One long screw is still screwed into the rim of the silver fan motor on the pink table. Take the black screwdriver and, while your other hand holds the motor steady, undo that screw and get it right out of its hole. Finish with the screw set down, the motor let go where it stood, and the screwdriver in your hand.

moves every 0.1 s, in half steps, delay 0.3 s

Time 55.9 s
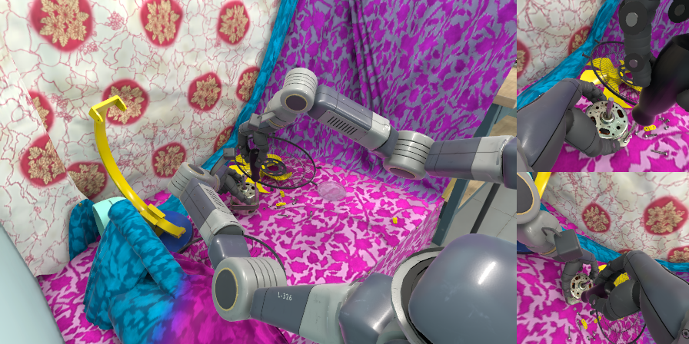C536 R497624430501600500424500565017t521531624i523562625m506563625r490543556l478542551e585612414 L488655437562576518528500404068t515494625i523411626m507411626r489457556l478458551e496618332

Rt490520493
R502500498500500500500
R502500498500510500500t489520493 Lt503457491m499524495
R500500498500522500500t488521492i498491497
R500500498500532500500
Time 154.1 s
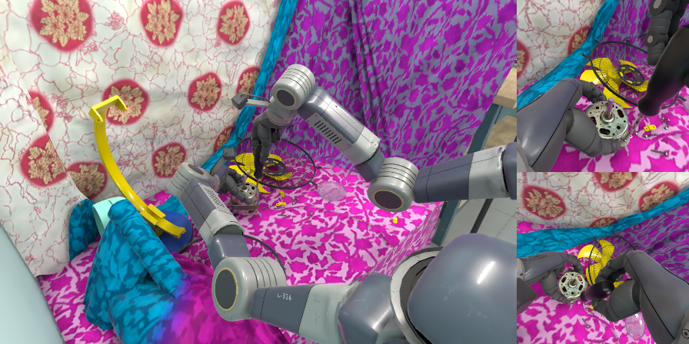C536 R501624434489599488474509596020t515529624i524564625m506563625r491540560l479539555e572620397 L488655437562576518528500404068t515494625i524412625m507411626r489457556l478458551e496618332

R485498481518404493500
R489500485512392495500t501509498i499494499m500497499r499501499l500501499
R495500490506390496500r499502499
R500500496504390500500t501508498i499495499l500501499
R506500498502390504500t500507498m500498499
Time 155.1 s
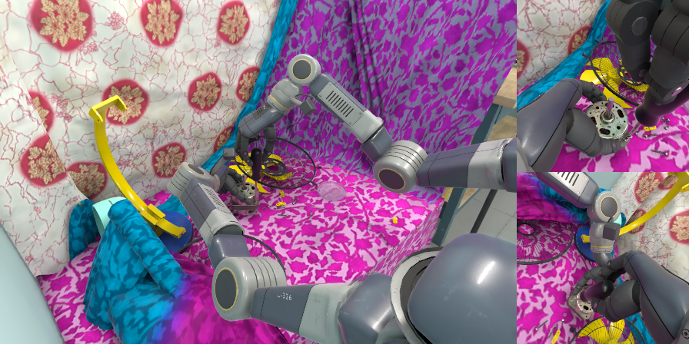C536 R499623429496600502407497463021t515528624i524564626m506563625r490542556l478542551e578615407 L488655437562576518528500404068t515494625i524412625m507411626r489457556l478458551e496618332

R508500498502482504500
R502500498500496500500t501511497
Rt501510498r500501499
Rt501509498i499494498m500497499
Rt500504499i500497499m500499499r500500499
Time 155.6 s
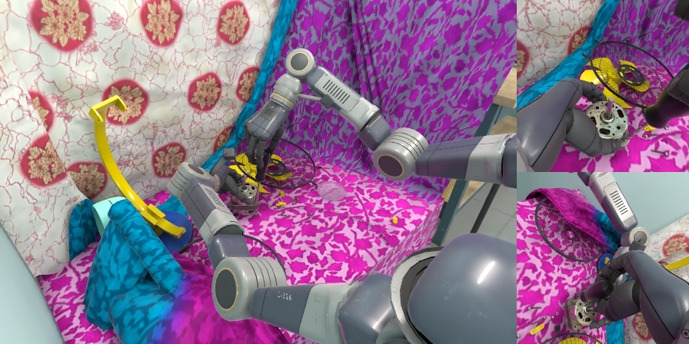C536 R502624429485599502436492424020t515528624i524564625m506563625r490543556l478542551e578609411 L488655437562576518528500404068t515494625i524412625m507411626r489457556l478458551e496619332

Rt500500499i500501500m500501500r500499500
Rt500498500i500502500m500502500
Rt500497500i500503500m500503500
Rt500496500i500504500m500504500
Rt500491500i500510500m500511500r500499504l500499501
Rt500491500i500510500m500511500r500499503l500498505
Rr500498507l500499504
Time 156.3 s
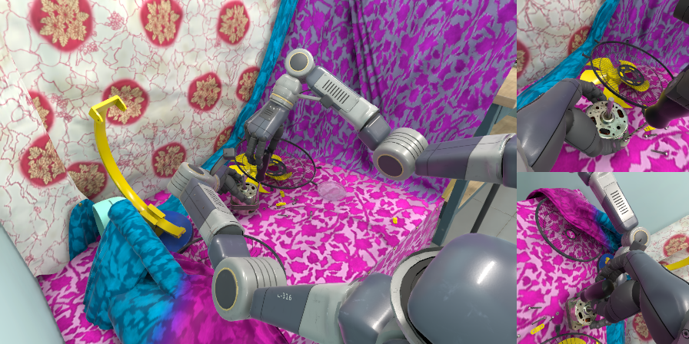C536 R502624429486599502436493423026t515525624i524567625m506565625r490542556l478542551e578609411 L488655437562576518528500404068t515494625i524412625m507411626r489457556l478458551e496618332

Rr500499505l501498504
Rl501499504
Rm501501500r500500503l501499504
hold
Rr500500502
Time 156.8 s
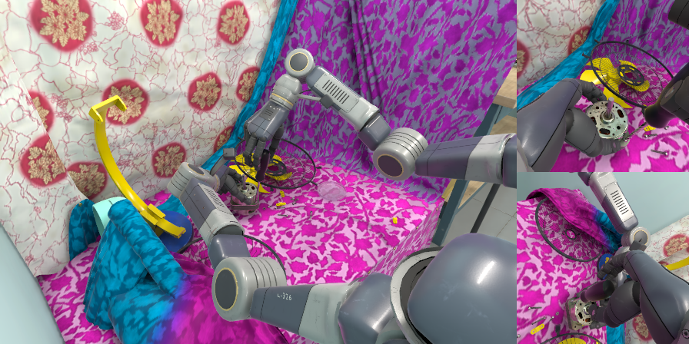C536 R502624429486599502436493423046t515516624i524577625m506577625r490540563l478539556e578609411 L488655437562576518528500404068t515494625i524412625m507411626r489457556l478458551e496619332

Rl500500501
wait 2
R504498498496528502500
R506498496492558502500
R508498498488582501500
R504498498486598503500
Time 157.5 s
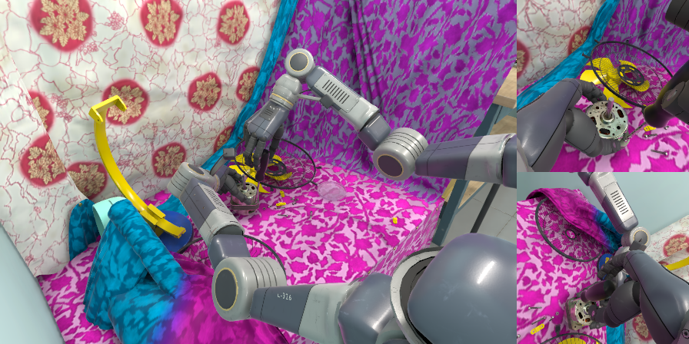C536 R502624429486599502434492425047t515516624i524577625m507578625r490540566l479539560e578609411 L488655437562576518528500404068t515494625i524412625m507411626r489457556l478458551e496619332

R502500498484606505500
R500498496484608505500
R500498496484608503500
R500498496484608503500
R500498498484608503500
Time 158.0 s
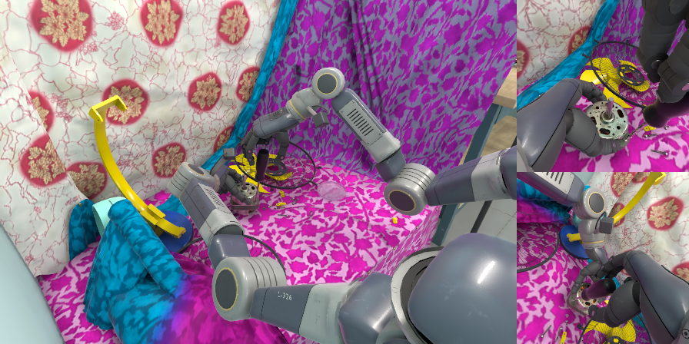C536 R503624429485599502401485504047t515516624i524577625m507578625r490540566l479539560e585628403 L488655437562576518528500404068t515494625i524412625m507411626r489457556l478458551e496618332

R500498498484606503500
R502498498486590503500
R502498498490568501500e464474490
R502498498494538500500
R500498498498514500500
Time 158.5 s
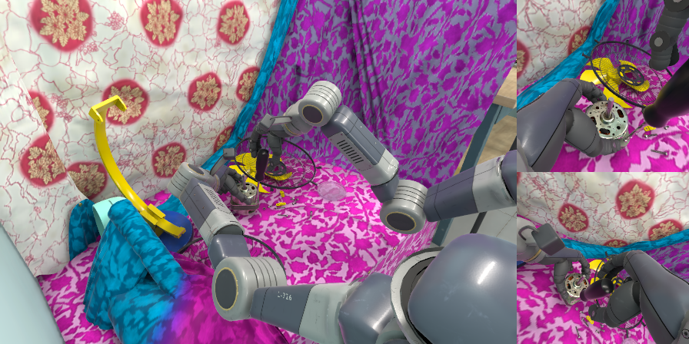C536 R503624429484599502452490587047t515516624i524577625m507578625r490540566l479539560e579631392 L488655437562576518528500404068t515494625i524412625m507411626r489457556l478458551e496618333

R502500498
hold
R502498498
Re509492525
Re520484545
Re523478551
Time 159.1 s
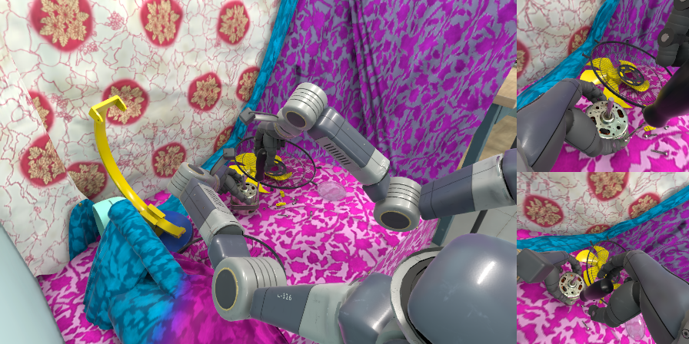C536 R503624429484599503476493597047t515516624i524577625m507578625r490540566l479539560e575628390 L488655437562576518528500404068t515494625i524412625m507411626r489457556l478458551e496618332

Re523474551
Re521472551
R500498498e521468549
Re521462547 Lt502457491
Re522460543
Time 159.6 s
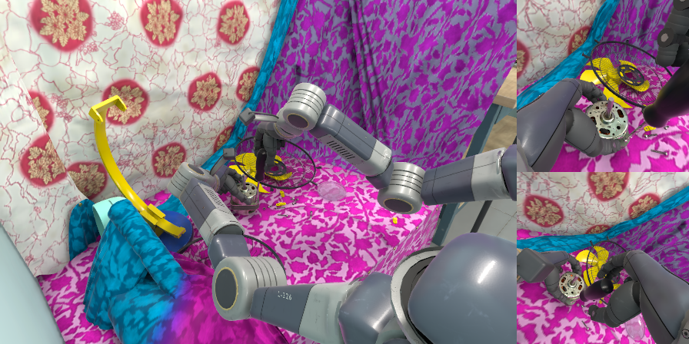C536 R503624429484599503476493597047t515516624i524577625m507578625r490540566l479539560e579624401 L488655437562576518528500404068t515494625i524412625m507411626r489457556l478458551e496618332

Re522458541
R502498498e520452541
Re518450537
hold
hold
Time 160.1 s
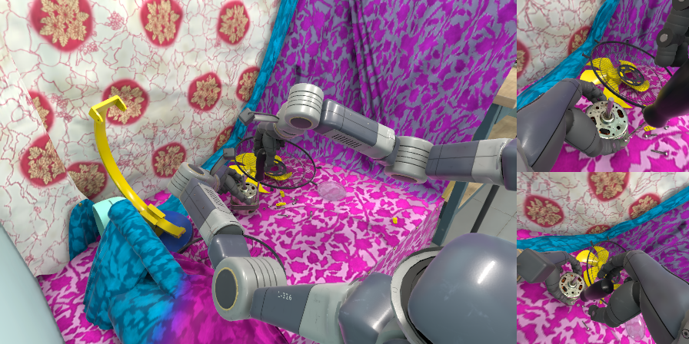C536 R503624429484599503476493597047t515516624i524577625m507578625r490540566l479539560e585613414 L488655437562576518528500404068t515494625i524412625m507411626r489457556l478458551e496618332

hold
R498498500498498498500
R496498502498498496500e492486502
R496498500498500496500
hold
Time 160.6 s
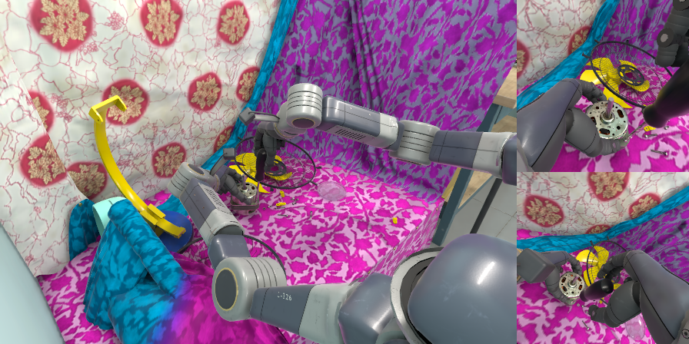C536 R503624429484599503476493597047t515516624i524577625m507578625r490540566l479539560e588607418 L488655437562576518528500404068t515494625i524412625m507411626r489457556l478458551e496619332

hold
hold
Rt500508500i500491500m500492500
R502498500t500512500i500488500m500488500
Ri500488500m500488500
Rt500508500i500494500m500495500
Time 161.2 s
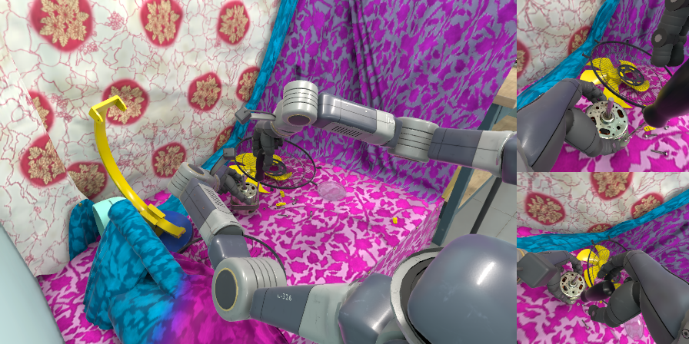C536 R502624429486599501475495597047t515516624i524577625m507578625r490540566l479539560e586605419 L488655437562576518528500404068t515494625i524412625m507411626r489457556l478458551e496619332

Rt500502500i500497500m500497500
Rt501503499i499497499m499497499
Rt502515496i498491497m499491497r500500498l500501498
Rt503526490i498486495m499487494r500500497l501500497
Rt503525492i498488496m500489496
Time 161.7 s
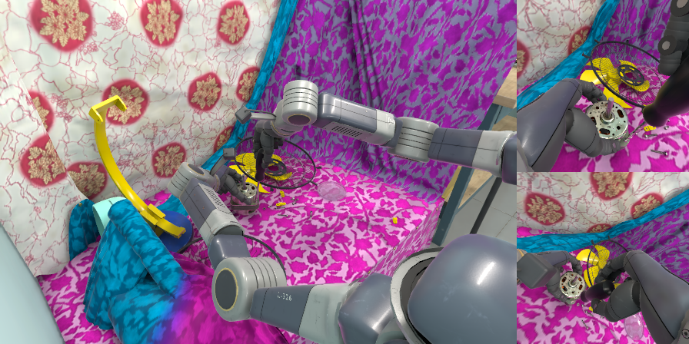C536 R502624429486599501475495597024t515527624i524565626m507567625r490540566l479539560e586605419 L488655437562576518528500404068t515494625i524412625m507411626r489457556l478458551e496619332

Rt502524492i498486496m500489496r500500497l501501497
Rt502522493i498487496m500490496r500500497l501500497
Rt502520494m500491497
Rt501517495i498490497m500493497r500500497l500500498
R496498498502484496500t501512497i498492498m500495498l500500498
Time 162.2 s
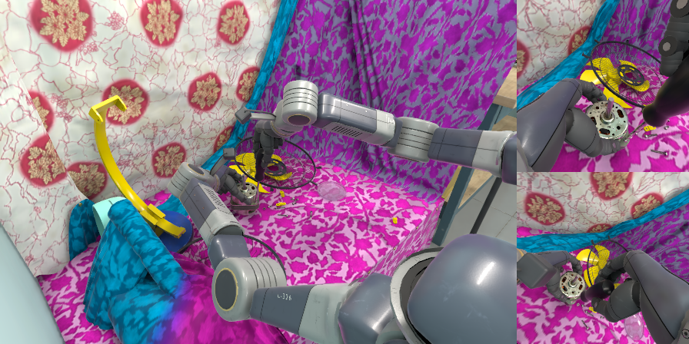C536 R502624429486599501475495597020t515529624i524564625m506563625r490540563l479539556e586605419 L488655437562576518528500404068t515494625i524412625m507411626r489457556l478458551e496619332

R486498499503458488500t501510497i499494498m500496498r500501497
R480498501503432484500t500508498m500497499l500501498
R480498501505408484500t500508498r499501498e527490518
R486500501505396488500t501510497r499501499e533492520
R494500502502396494500t501514496i498493498m500495498r499501499l500501499e529496516
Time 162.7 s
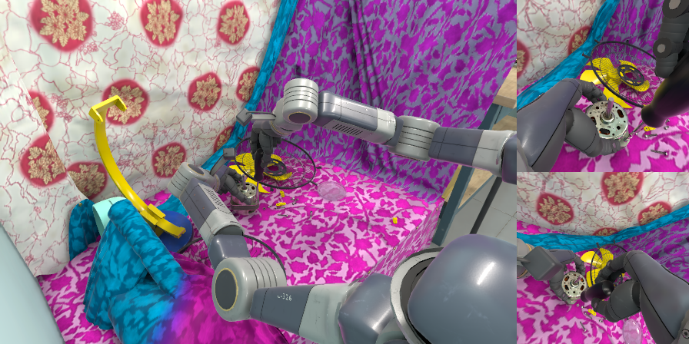C536 R500623429491600501460496592021t515528624i524564625m506563625r491540559l479539553e587604419 L488655437562576518528500404068t515494625i524412625m507411626r489457556l478458551e496619332

R500500500500400498500t501515496i498492498m500494498r500501499e521494511
R504500500500404502500t501517496i498491498m500493498r500502499
R506500502498404504500t502517495l500501500
R512500505498404508500
R516502505499406514500t501513497i499492498m500494498
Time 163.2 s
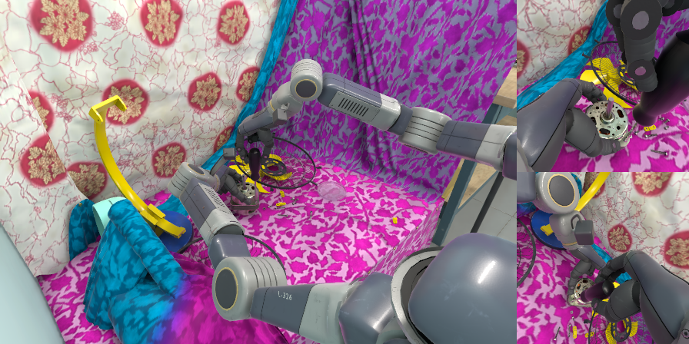C536 R497623430501600500403501523021t515528624i524564625m506563625r490542556l479541551e594602424 L488655437562576518528500404068t515494625i524412625m507411626r489457556l478458551e496618332

R520502507499414516500t501511497i499493498m500495498
R520502507499426516500t501509498m500496499
R514502503501452512500t500508498i499494498m500497499
R508500498502480506500
Rt500507499i499495499
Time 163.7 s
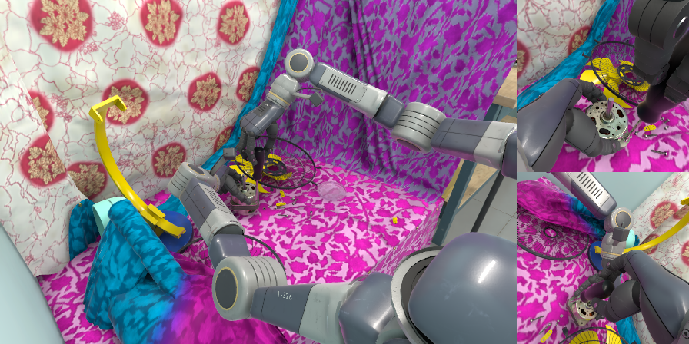C536 R500623431492600496421491440021t515528624i524564626m506564625r490543556l478542551e589599422 L488655437562576518528500404068t515494625i524412625m507411626r489457556l478458551e496618332

Rt501508498
Rt501509498
Rt501508498
R502502498
Rt501507498m500498499
hold
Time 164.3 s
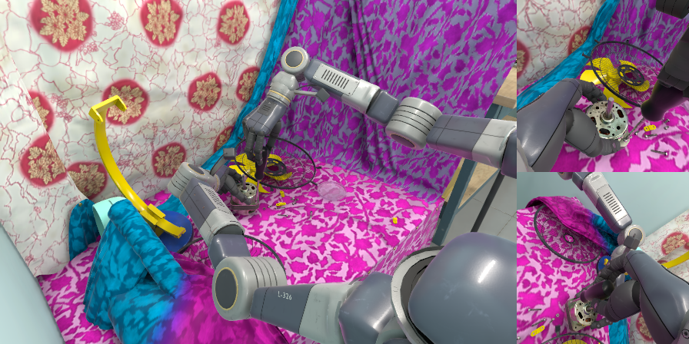C536 R501624432487599494436487424021t514527624i524564626m507564625r490543556l478542551e585596421 L488655437562576518528500404068t515494625i524412625m507411626r489457556l478458551e496618332

Rt501508498
R502502498t501509498i499494498m500496499
Rt501512497i499493497
Rt501508498i499495498m500497499
Rt500502500i500499500m500499500
Rt500499500i500501501m500502500
Rt500497500i500503501m500503500
Rt500496500i500504500m500504500
Rt500494500i500507500m500507500r500499501l500500501
Rt501490500i500512499m500511500r500498503l501498503
R502498498t501493500r500499503l501497504
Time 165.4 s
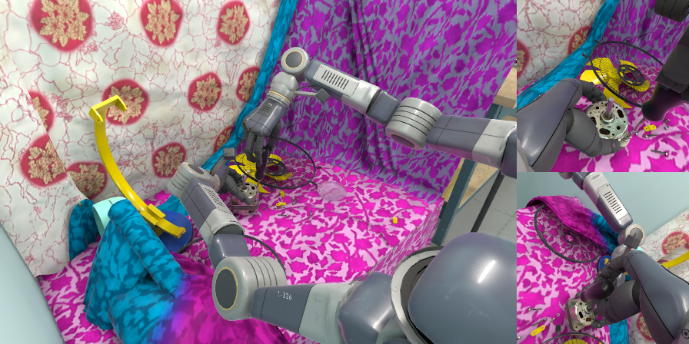C536 R501624432487599494436487424025t514525624i524566626m507566625r490543556l478542551e585596421 L488655437562576518528500404068t515494625i524412625m507411626r489457556l478458551e496618332

Rr500498506l500499504
Ri499502500r500500504l500499502
Rm500501500r500499503l500500502
Rr500500502l500500502
Rr500500502
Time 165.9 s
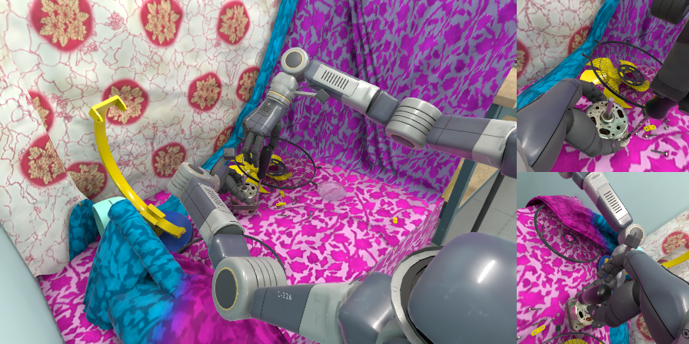C536 R501624432487599494436487424046t515516624i524578625m507577625r490541561l478540555e585596421 L488655437562576518528500404068t515494625i524412625m507411626r489457556l478458551e496618332

Rr500500502l500500502
Rr500500502
hold
Rl501500501
hold
R502498496
hold
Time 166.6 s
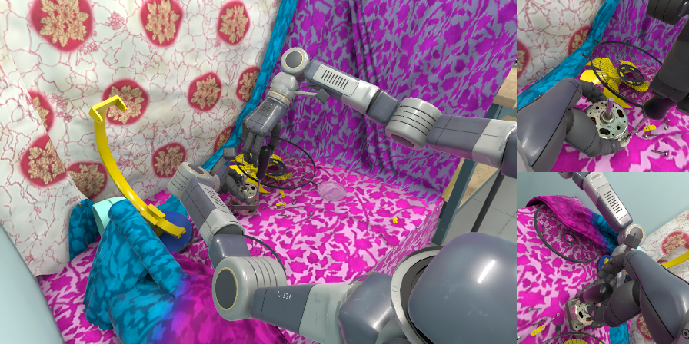C536 R501624432487599494436487424047t515516624i524578625m507578625r490541565l478540558e585596421 L488655437562576518528500404068t515494625i524412625m507411626r489457556l478458551e496618332

R502498498l500499501
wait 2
R504498498498520498500
R506498500494548498500e549538517
R506498500490572495500
R504498498488588495500
R502498496488594495500
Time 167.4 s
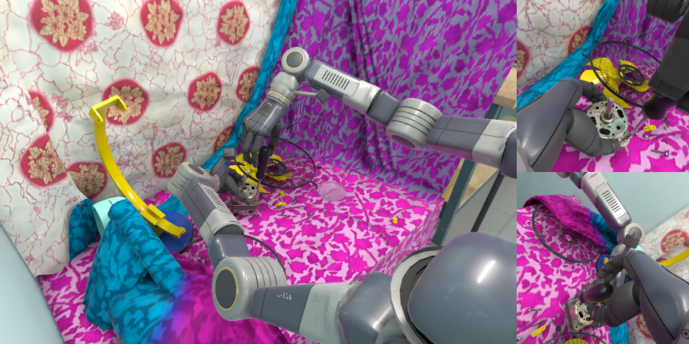C536 R501624432488599494432487428047t515516624i524578625m507578625r490541566l479539560e587598421 L488655437562576518528500404068t515494625i524412625m507411626r489457556l478458551e496618332

R502498496486596495500
R500498496486594495500
R500498496486594495500
R500496498486596495500
R500498498486600495500
